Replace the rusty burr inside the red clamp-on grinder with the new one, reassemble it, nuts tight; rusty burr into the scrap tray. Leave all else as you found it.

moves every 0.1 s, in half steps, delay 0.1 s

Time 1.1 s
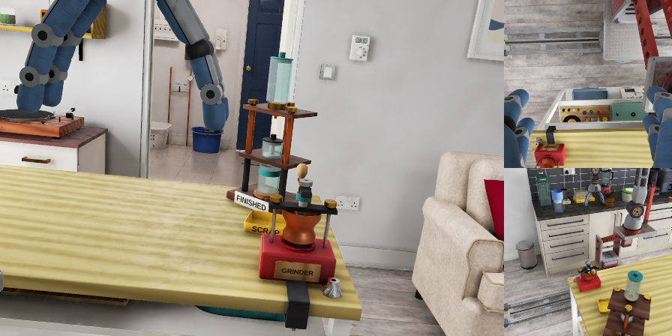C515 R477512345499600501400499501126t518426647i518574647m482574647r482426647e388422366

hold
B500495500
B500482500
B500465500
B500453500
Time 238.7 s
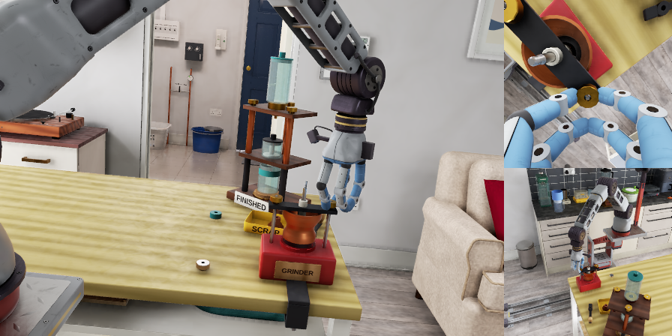C515 R551571463500600500565500576017t518484646i518517646m482505642r482495642e484460415

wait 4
R500498500t500525487i499464480m500474483r500526483
Rt500509497i500486496m500490496r500510496
Rt500499500i500500501m500500501r500500501
R500498500i500501500m500501500r500499500
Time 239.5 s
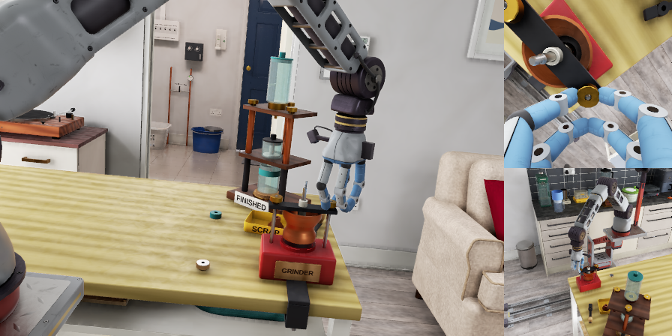C515 R551571463500600500563500578018t519484646i518518647m482505643r482495643e484460415

Rt500500499
Rt500500499i500500499m500500499r500500499
Rt500498499i500502499m500502499r500498499
Rt500493500i500506499m500510501r500490501
Rt500492500i500507499m500514502r500486502
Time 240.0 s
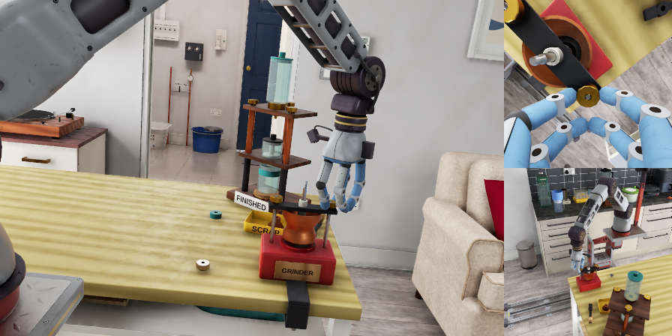C515 R551571463500600500563500578024t519480646i518521647m482508643r482492643e484460415

Rt500495501i500504500m500514503r500486503
Rt500499500i500501500
R500492500t500498501i500502501m500508502r500492502
R500478500t500499500i500502500m500506501r500494501
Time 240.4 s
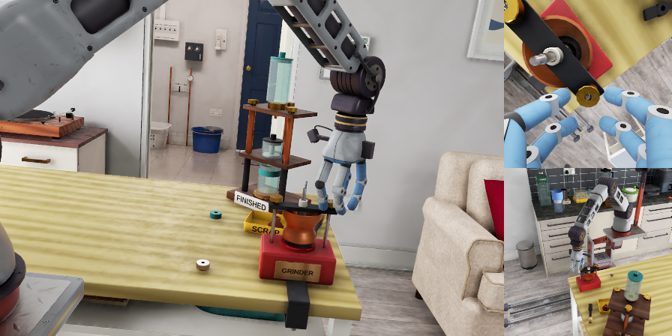C515 R551570463500600500563500578035t519474646i518525646m482522646r482478646e484460415

R499458503500504500500
R495442504500508500500
R489434510500512500500
R483438517500514500500
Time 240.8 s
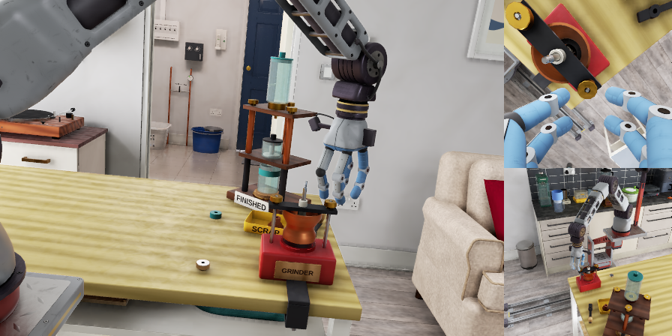C515 R550561464500600500566500575038t519473646i518527646m482527647r482473647e481456413

R473454527500516500500
R465470534500518500500
R454490544500520500500
R444508556500520500500
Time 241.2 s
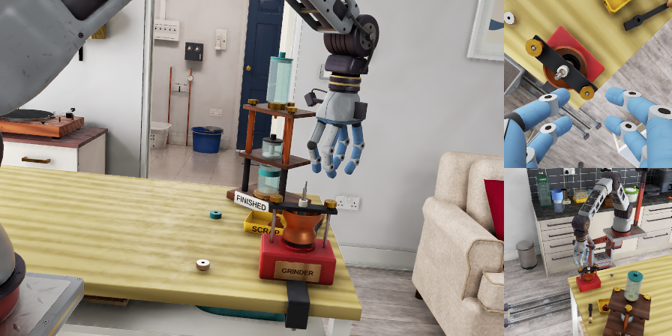C515 R544552470500600500575500567038t519473646i518527646m482527647r482473647e475453415

R433522567501520502500
R428534573501520502500
R425538574500522500500
R423540575500522500500
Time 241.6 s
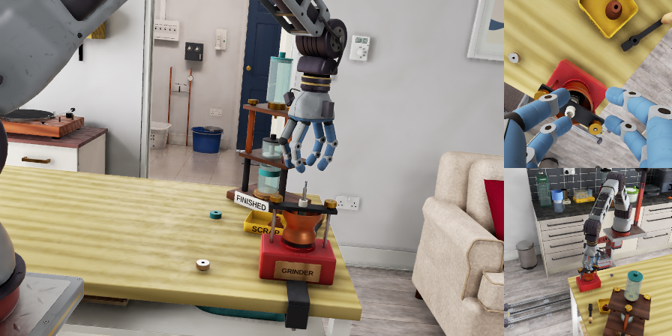C515 R532556482500600500583500556038t519473646i518527646m482527647r482473647e472454420

R425540574503522501500
R427538575503522501500
R425538576500524500500
R425538574500524500500
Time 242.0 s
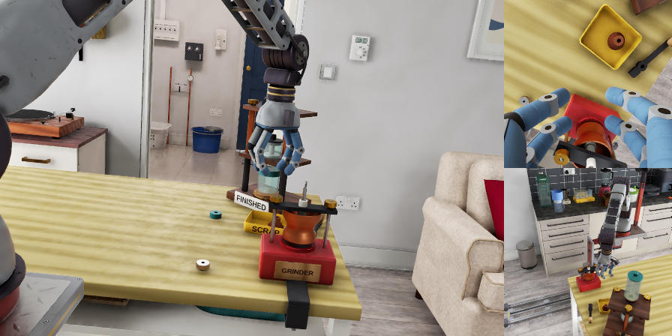C515 R515565499500600500591500540038t519473646i518527646m482527647r482473647e464459433

R425540574502522499500
R426540573503522501500
R428546571501520502500
R434552566500520500500
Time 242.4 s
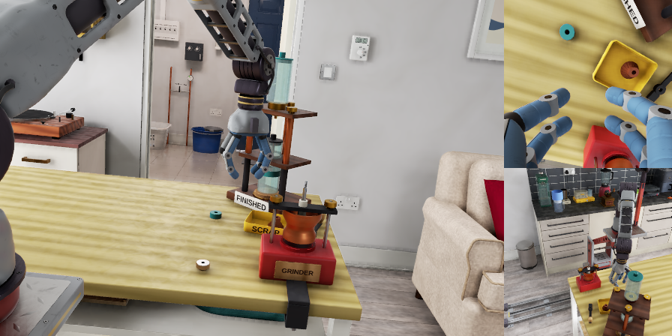C515 R499574515500600500597500525038t519473646i518527646m482527647r482473647e458467443

R444564556502520499500
R456572543502520499500
R470574530503518501500
R482570521501516502500
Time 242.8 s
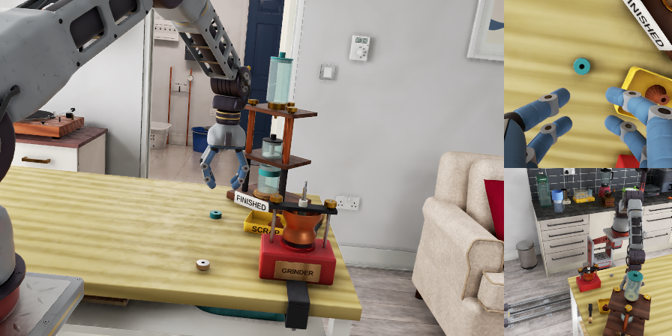C515 R489585524500600500599500512038t519473646i518527646m482527647r482473647e455475450

R491558510500516500500
R495546504500514500500
R498530501502510499500
R501518502
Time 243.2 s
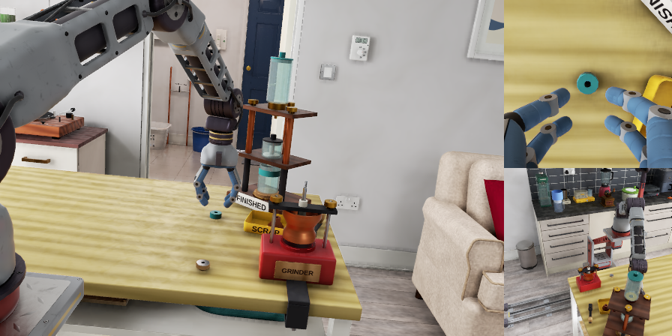C515 R486599527500600499600500500038t519473646i518527646m482527647r482473647e455484455

R500508500
hold
hold
hold
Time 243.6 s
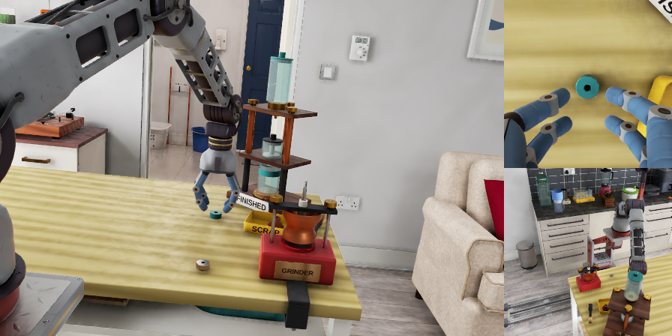C515 R486601527500600500600500499038t519473646i518527646m482527647r482473647e455484455

R500512500
R500524500
R500532500
R500528500t500501500i500499500m500498500r500502500
R500522500t500505500i500495500m500494500r500505500
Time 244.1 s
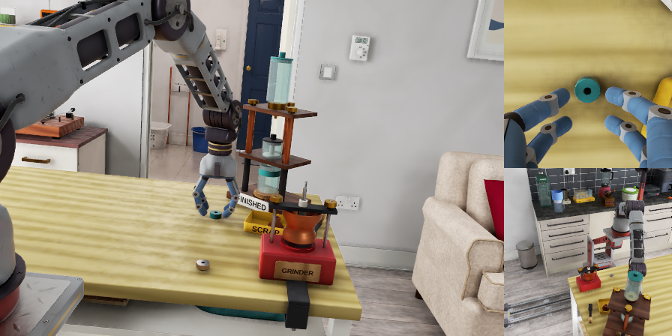C515 R486605527500600500600500499038t519473646i518527646m482527647r482473647e456487456

R499516498t500508500i500492500m500491500r500509500
Rt500510500i500489500m500489500r500511500
R500502500t500511500i500488500m500489500r500511500
Rt500501499i500496499m500497499r500503499
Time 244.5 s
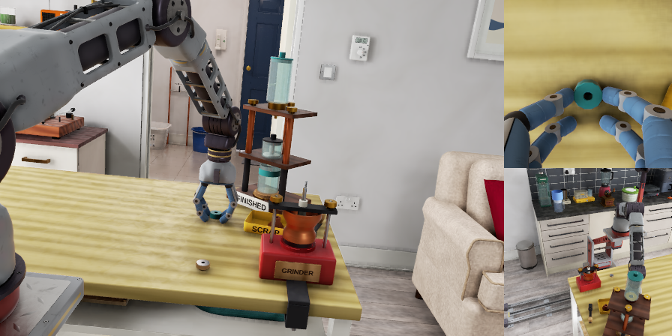C515 R486608527500600500600500499026t519480647i518522647m482518647r482482647e456488457

Rt500505497i500490496m500494497r500506497
Rt500509495i500483492m500490494r500510494
Rt500511496i500485494
Rt500514495i500483494m500490496r500509496
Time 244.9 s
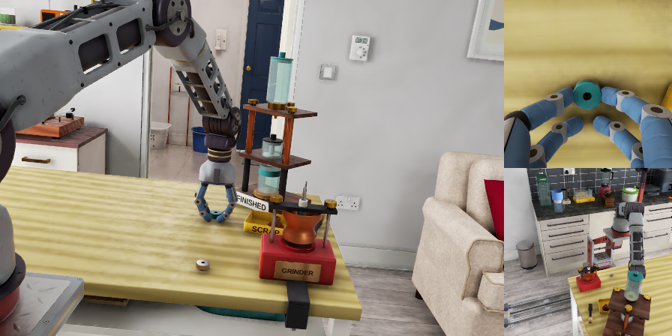C515 R486608527500600500600500499025t519479646i518520646m482511644r482488644e456488457

Rm500495499r500505499
Rm500496499r500504499
Rt500513496
R500498500
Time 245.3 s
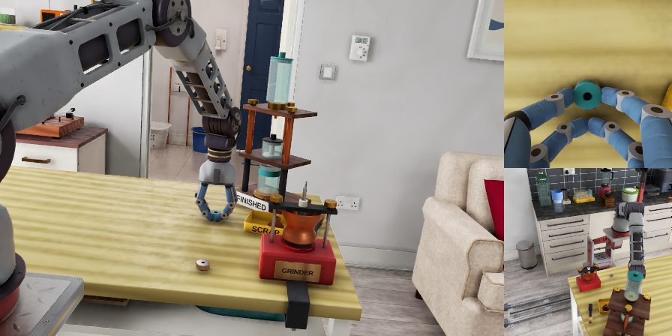C515 R486608527500600500600500499024t519480646i518520646m482506642r482493642e456488457

R500490500
R500478500
R501460497
R502442495500496500500
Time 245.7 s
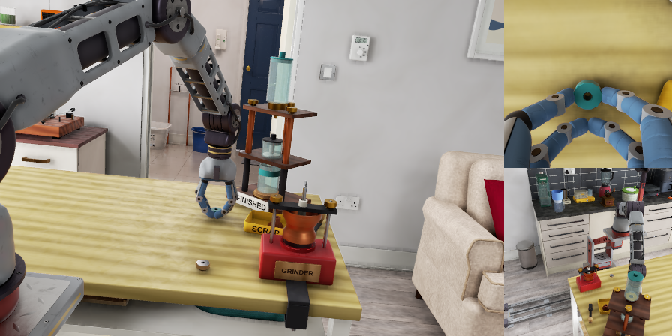C515 R486605527500600500600500499024t519480647i518520646m482506642r482493642e456487456

R509428488
R514424480498494501500
R523426468498494501500
R529430462500494500500
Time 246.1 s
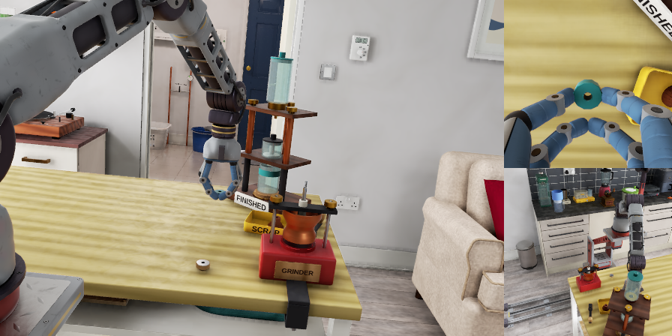C515 R489588523500600500600500503024t519480647i518520646m482506642r482493642e456475450

R536440453500494500500
R541448447498492501500
R543456442498492501500
R544462439500492500500
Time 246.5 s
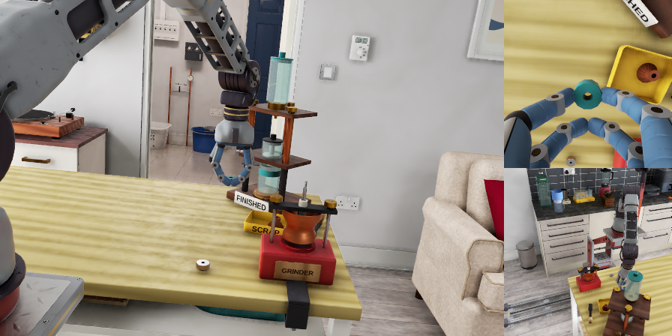C515 R496578514500600500600500508024t519480647i518520646m482506642r482493642e458467443

R546464439500492500500
R548466438500492500500
R547466436498492501500
R547464436498492501500
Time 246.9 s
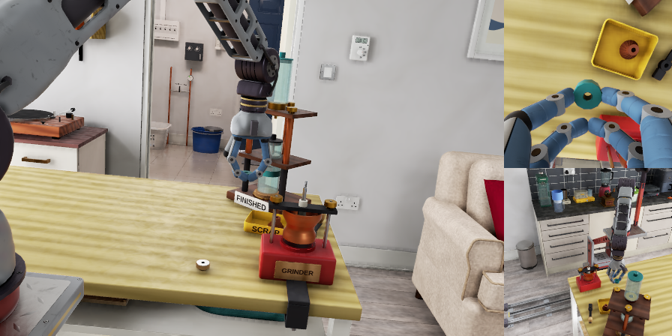C515 R507570500500600500599500514024t519480647i518520646m482506642r482493642e462457432

R546464439499492498500
R546464439499492498500
R546464439500492500500
R548464438498492501500
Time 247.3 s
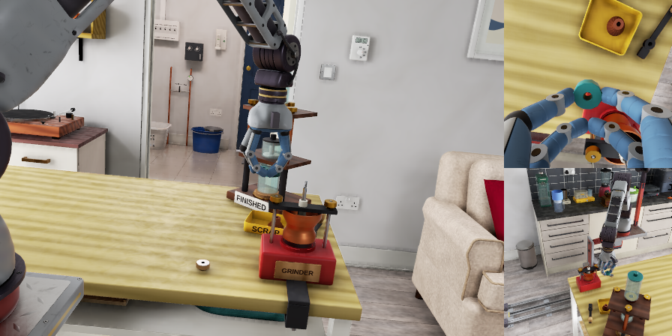C515 R515563489500600500598500519024t519480647i518520646m482506642r482493642e464453425

R546466439498492501500
R546466439500492500500
R546466439500492500500
R544466439499494498500
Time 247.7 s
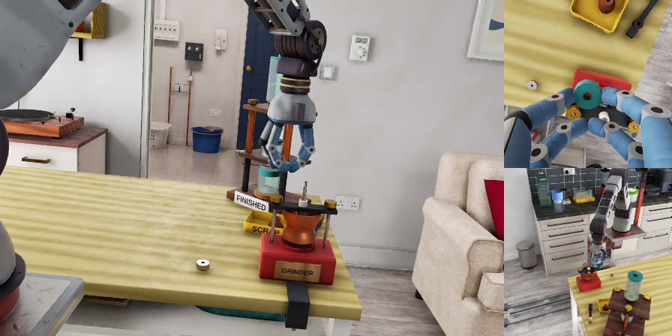C515 R526555474500600501597500526024t519480647i518520646m482506642r482493642e467447415

R541472447497494499500
R534478454498494501500
R526496467500494500500
R518510474500494500500
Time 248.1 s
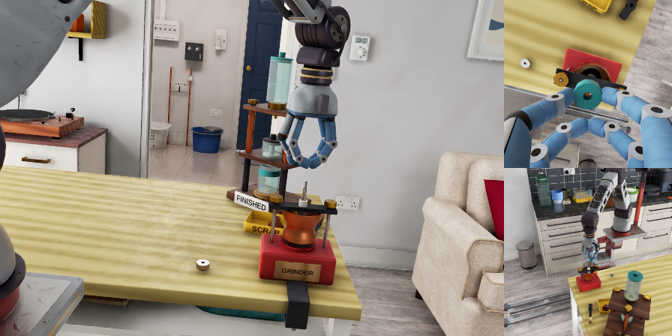C515 R533551464500600500595500530024t519480647i518520646m482506642r482493642e469445409

R512524485500494500500
R507528491500496500500
R503522497
R500512500
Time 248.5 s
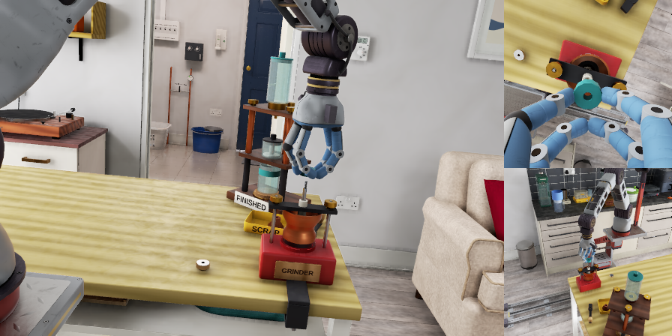C515 R535555462500600500595500533024t519480647i518520646m482506642r482493642e471446409

hold
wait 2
R500502500
R499504498
R499506498
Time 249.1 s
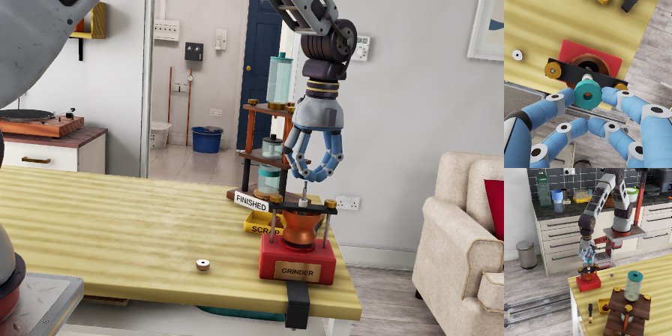C515 R535556462500600500595500533024t519480647i518520646m482506642r482493642e471447409

R500508500
R500510500
R500512500
R500510500
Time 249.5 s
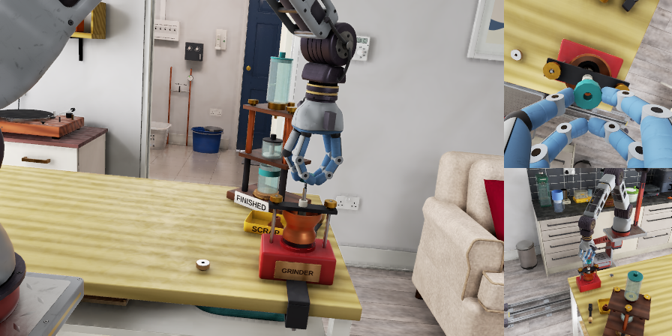C515 R535558462500600500595500532024t519480647i518520646m482506642r482493642e471447410

R500510500
R500510500
R500512500
R500512500
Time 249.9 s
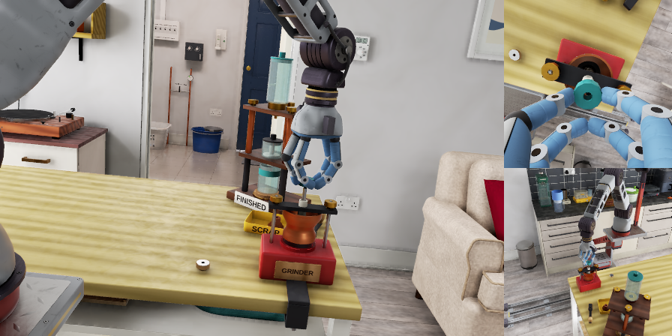C515 R535560462500600500595500532024t519480647i518520646m482506642r482493642e472448410

R500510500
R500510500
R500510500
R500512500
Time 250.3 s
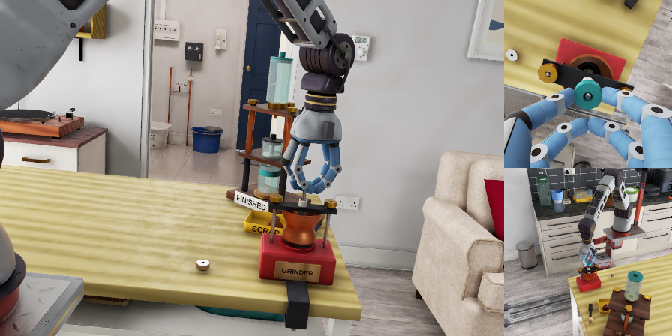C515 R535563462500600500595500532024t519480647i518520646m482506642r482493642e473449411

R500512500
R500510500
R500510500
R500512500
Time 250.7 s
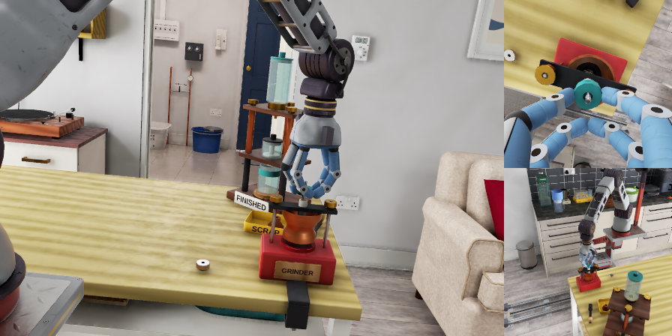C515 R535565462500600500595500532024t519480647i518520646m482506642r482493642e474450412

R500512500
R500510500
R500510500
R500508500
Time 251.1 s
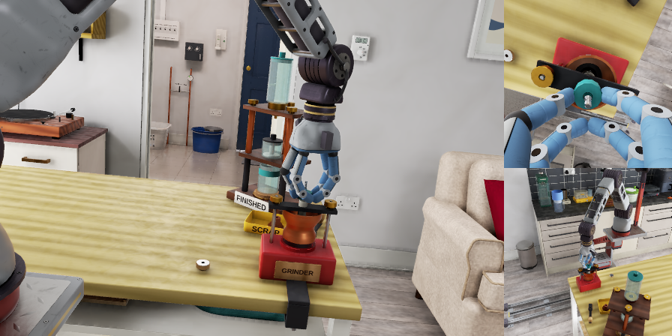C515 R535567462500600500595500532024t519480647i518520646m482506642r482493642e474450412

hold
hold
Rt500507498i500491498m500498499r500502499
R500500500t500500499i500499500m500499500r500501500
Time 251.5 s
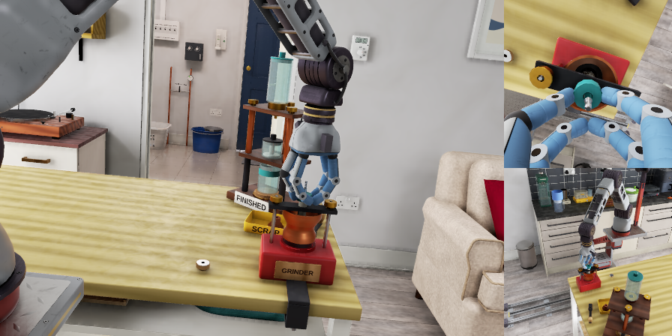C515 R535568462500600500595500532024t519480647i518520646m482506642r482493642e474451412

Rt500499500i500501500m500501500r500499500
Rt500499500m500501500
Rt500499500i500501500m500501500r500499500
Rt500499500m500502500r500498500
Rt500495500i500505500m500506501r500494501
Rt500493500i500507500m500515503r500485503
Rm500516503r500485503
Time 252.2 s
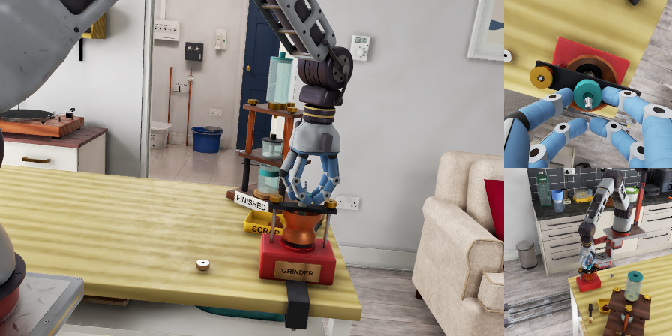C515 R535568462500600500595500532033t519476647i518524647m482510643r482489643e474451412

Rt500498500i500503500m500514503r500487503
R500496500t500501500i500499500
R500484500r500496501
R501470502m500502500r500497500
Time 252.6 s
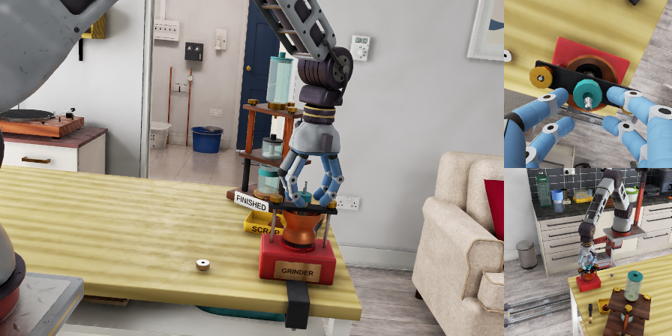C515 R535568462500600500595500532041t519472647i518529647m482525646r482475646e474450412

R500454506500504500500r500498500
R502444510500510500500t500502500i500498500m500498500r500502500
R503446520500514500500m500499500r500501500
R508458533500516500500t500504499i500494499m500494499r500506499
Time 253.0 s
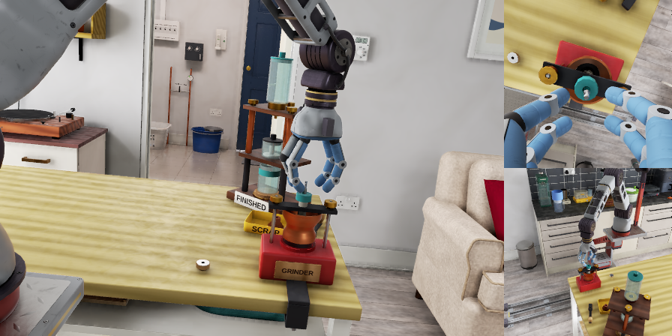C515 R535559463500600500596500529038t519473647i518527647m482527646r482473646e472448411

R512478551500518500500t500501500i500498500m500499500r500501500
R516492562500520500500t500501500
R518506581500522500500t500505499i500493498m500494499r500506499
R521518594500522500500t500501500i500499500m500499500r500500501
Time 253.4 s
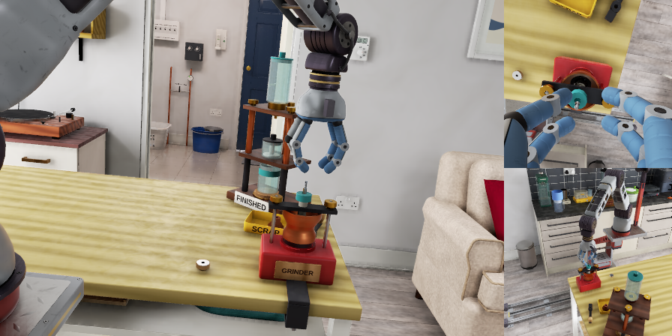C515 R538553475500600500599500515032t519475646i518524647m482524646r482476646e474454418

R523532600500522500500t500502499i500496499m500497499r500503499
R523544598500522500500t500499501i500502501m500502501r500499501
R522556592502522499500
R520570584502522499500
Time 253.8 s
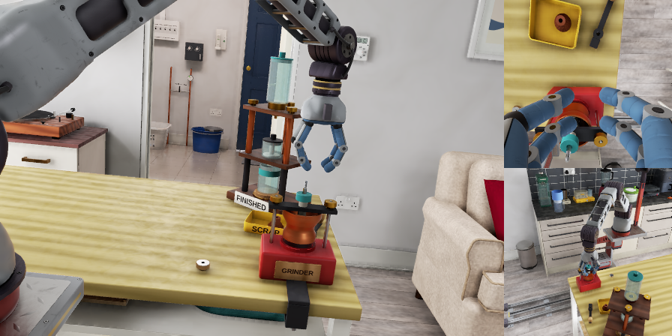C515 R542559492500600499600500501027t519478646i518521646m482521646r482479646e479467428

R517582570502522499500
R513592559502522499500i500501500
R510596541502522499500
R508596529500520500500
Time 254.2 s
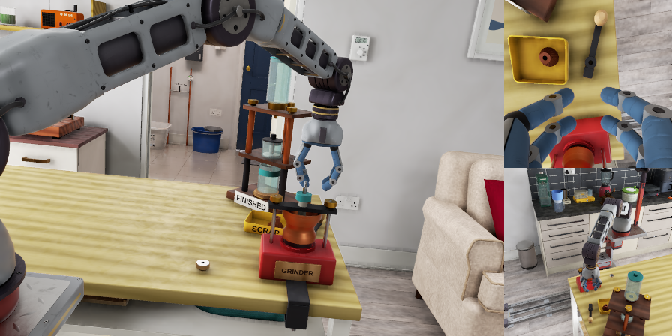C515 R546575508500600500599500485029t519477647i518522647m482523647r482478647e484488440

R505586519500518500500
R502574512502518499500
R502558506502516499500
R501546502500514500500
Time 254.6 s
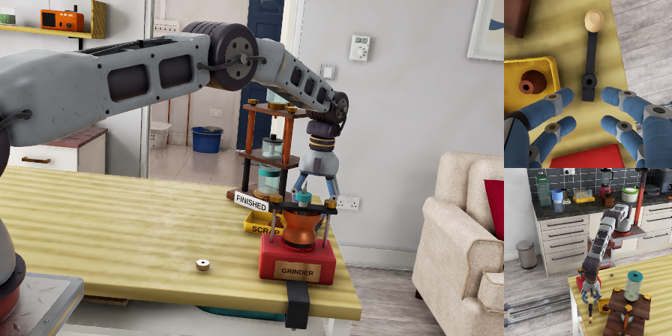C515 R547593512500600500596500471029t519477647i518523647m482523647r482478647e486504444

R501530502
R500514500
R500506500
hold
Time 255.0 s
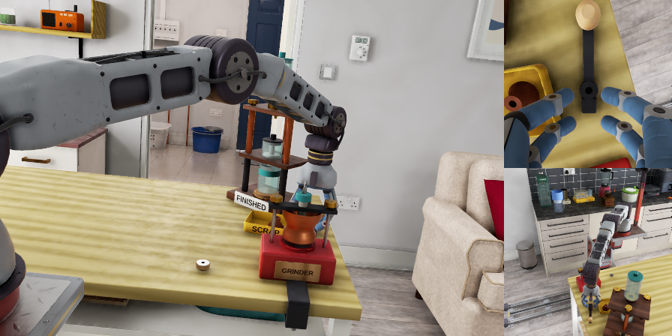C515 R547600512500600500594500465029t519477647i518523647m482523647r482478647e487509445

hold
hold
R502510499
R502522499
R502530499
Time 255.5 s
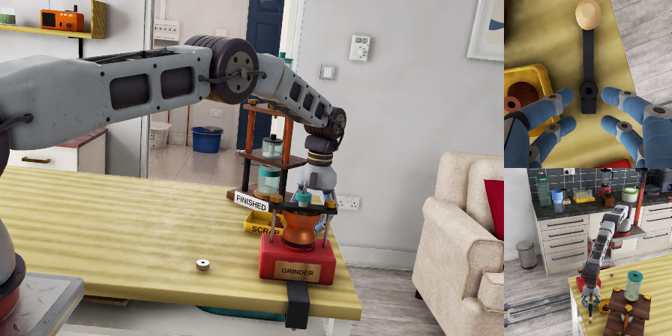C515 R547602512500600500594500465029t519477647i518523647m482523647r482478647e487510445

R502528499
R502524499
R500516500
hold
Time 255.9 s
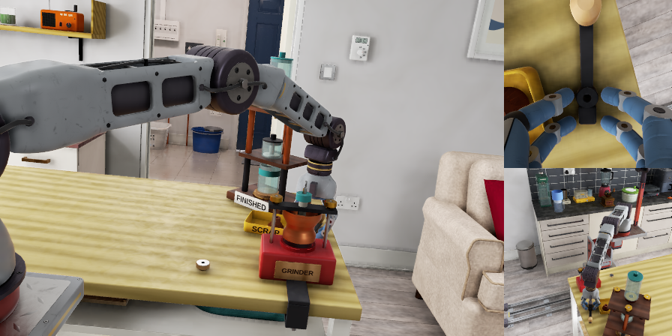C515 R547607512500600500594500465029t519477647i518523647m482523647r482478647e488513445

hold
Rt500502500i500498500m500498500r500502500
Rt500506500i500495500m500494500r500505500
Rt500509500i500492500m500491500r500509500
Rt500505500i500490500m500495500r500505500
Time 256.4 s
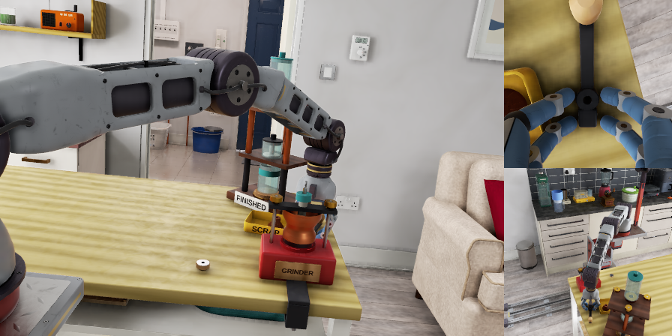C515 R547608512500600500594500465023t519481647i518520647m482520647r482481647e488513445

Rt500501500i500499500m500499500
R500502500t500507497i500491496m500490496r500509496
Rt500514494i500482492m500481492r500519492
Rt500519491i500475488m500474487r500525487
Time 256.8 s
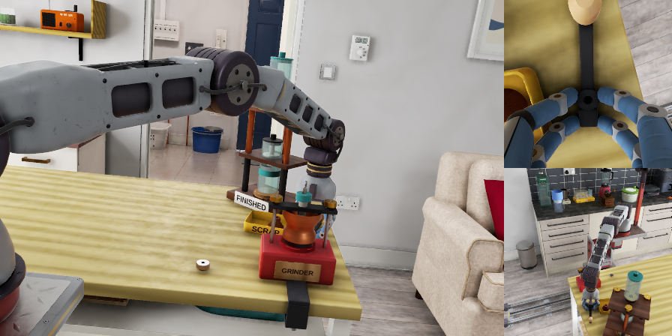C515 R547608512500600500594500465019t519483647i518518647m482517647r482483647e488514445

Rt500517492m500475488r500524488
Rr500524489
hold
hold
R500490500
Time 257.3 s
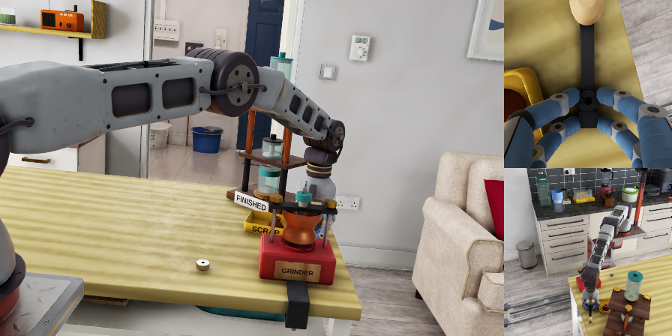C515 R547608512500600500594500465016t519485646i518517646m482516646r482484646e488514445

R500476500502498499500
R499456498502496499500
R499436496500492500500
R497422491500490500500
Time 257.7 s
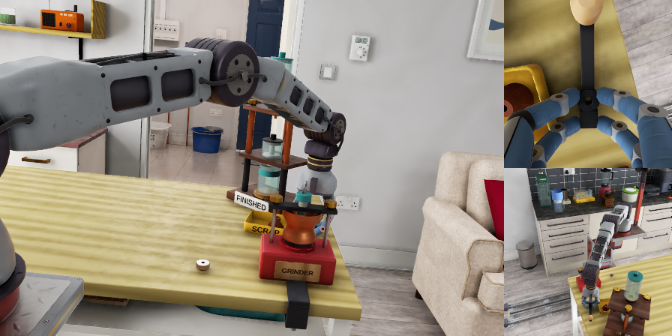C515 R547600512500600500595500468016t519485646i518517646m482516646r482484646e487507444

R496416484500488500500
R494414477500486500500
R491418469500486500500
R490422461502486499500
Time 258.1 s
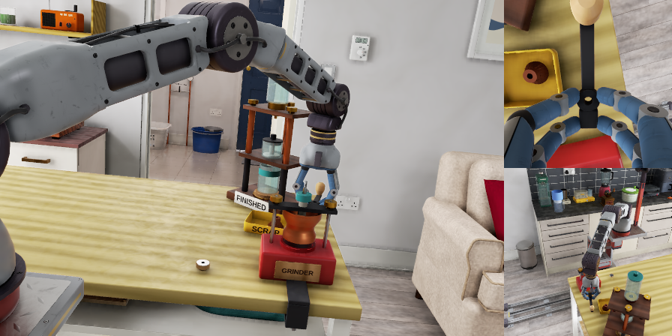C515 R546585508500600500597500476016t519485646i518517646m482516646r482484646e486495442

R489426453500484500500
R487432445500484500500
R485436440500484500500
R483444434500484500500
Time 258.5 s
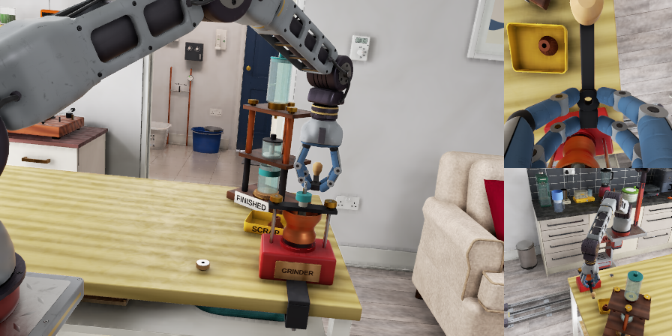C515 R543569496500600501599500488016t519485646i518517646m482516646r482484646e481472432

R482450432500484500500
R481454428501484502500
R480456426501484502500
R482458426500484500500
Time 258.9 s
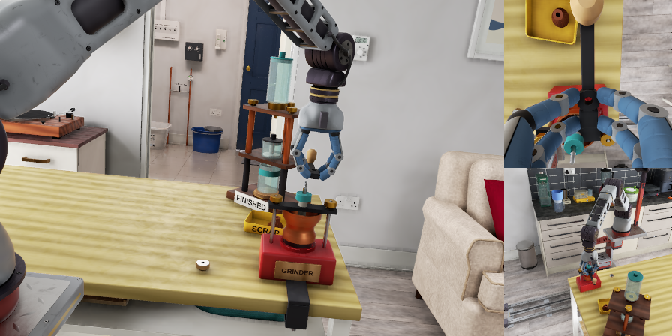C515 R539559482500600502600500500016t519485646i518517646m482516646r482484646e476457421

R482460428500484500500
R483466434500484500500
R486474443500486500500
R489490457500486500500
